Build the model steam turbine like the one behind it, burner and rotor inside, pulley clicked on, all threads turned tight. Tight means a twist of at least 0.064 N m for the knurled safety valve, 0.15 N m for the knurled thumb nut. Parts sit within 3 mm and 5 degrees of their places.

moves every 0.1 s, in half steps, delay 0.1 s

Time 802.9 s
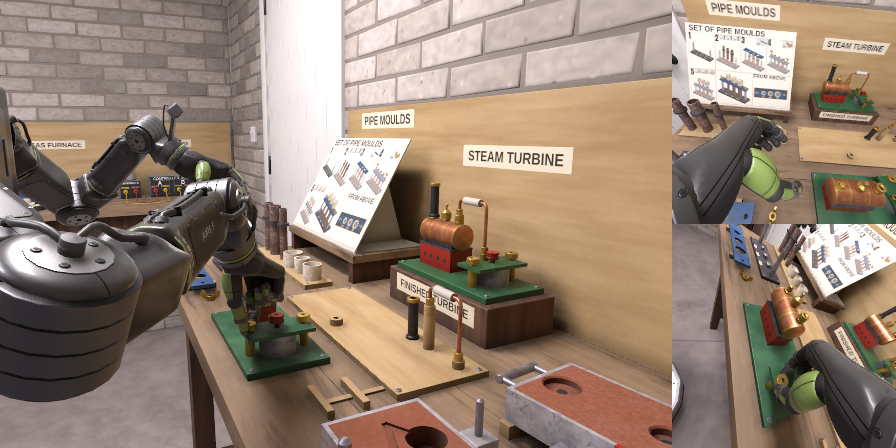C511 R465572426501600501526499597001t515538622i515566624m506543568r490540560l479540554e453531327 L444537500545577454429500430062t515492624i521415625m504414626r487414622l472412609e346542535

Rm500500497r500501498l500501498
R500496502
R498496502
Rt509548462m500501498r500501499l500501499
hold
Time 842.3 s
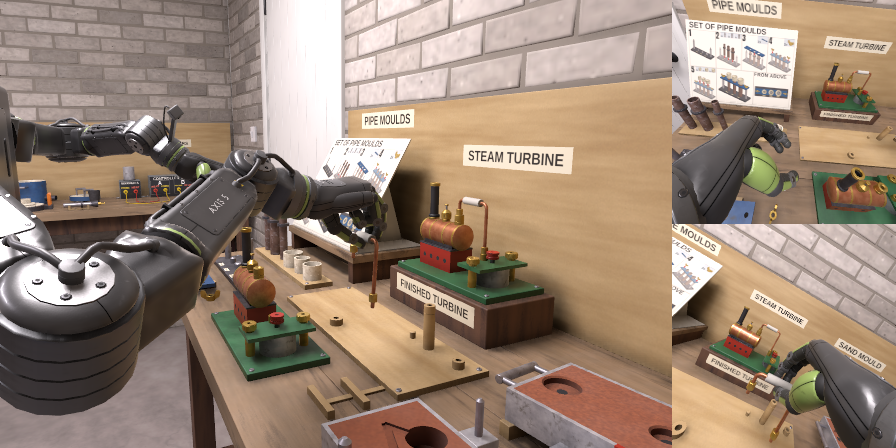C511 R507539432543579542574442534009t515535623i524559625m506558625r490541557l478542552e452535330 L444538501545577454429499429035t515478625i524428625m506428625r490460566l479461560e338507545

R402498527e499524526
R402500527
R411500524500498500500
R419502521
R429508518
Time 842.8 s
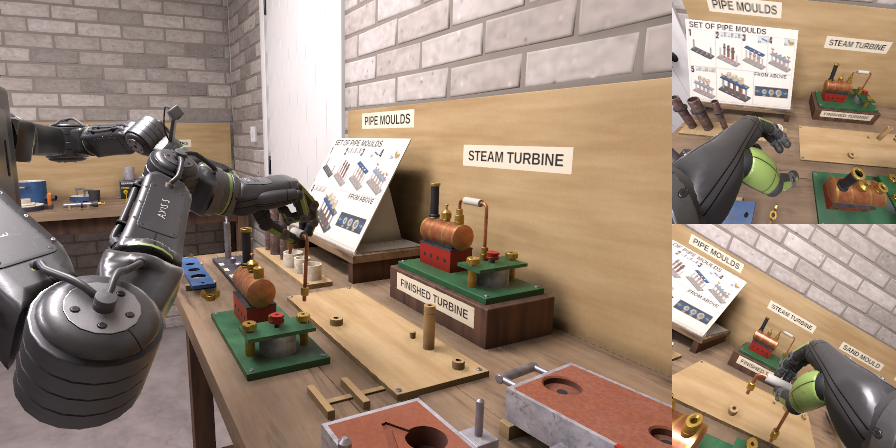C511 R482539439543579543573442535009t515535623i524559625m506558625r490542556l478542551e452543337 L444538501545577454429499429035t515478625i524428625m506428625r490460566l479461560e338506545

R440510515
R454514511
R469520506e494514513
R484518502
R494512499
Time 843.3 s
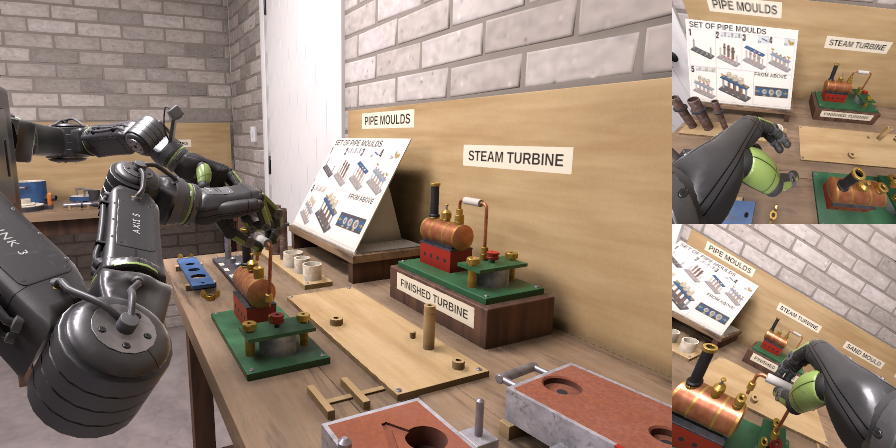C511 R469544443543580543574442535009t515535623i524559625m506558625r490542556l478542551e450550344 L444538501545577454429499429035t515478625i524428625m506428625r490460566l479461560e338507545

R498506498
R498502498
R500500498
hold
hold
